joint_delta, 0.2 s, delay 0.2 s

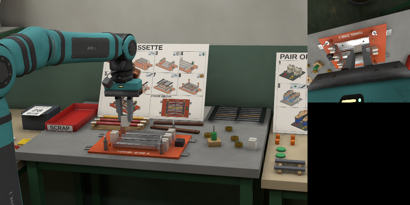R joints -5 -6 106 -1 80 -13, 591 46 112, 0 -1 -100, -32 95 -1, 21. Camera -598 -880 598, 79 54 -28, 55 -83 -4

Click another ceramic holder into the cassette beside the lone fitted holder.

R434500541507461571479
